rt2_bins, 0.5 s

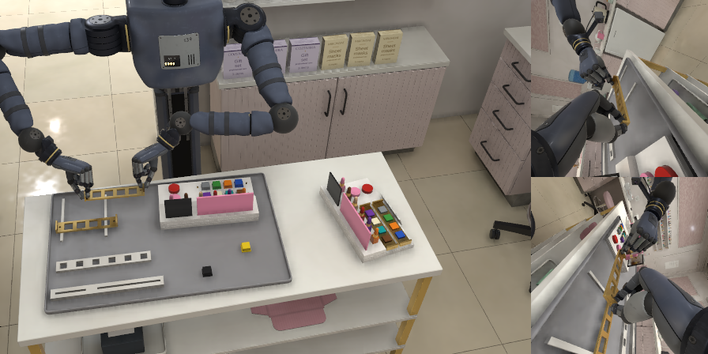R 404 -335 74, 54 11 -84, 4 99 16, 0, tips 14 35 124, 17 50 125, 6 45 63, -10 43 56, -22 42 51. L 390 -158 74, 52 -15 -84, 4 99 -16, 0, tips 15 -41 124, 17 -57 126, 6 -44 66, -10 -42 59, -21 -41 53. Base. Camera 1764 -155 1468, -68 19 -71, 22 97 5

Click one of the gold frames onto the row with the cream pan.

0 131 157 131 128 128 128 255 128 128 128 128 128 128 128 128 128 128 128 128 128 128 128 131 158 131 128 128 128 254 128 126 127 128 131 127 128 127 125 128 127 126 128 128 127 128 128 128
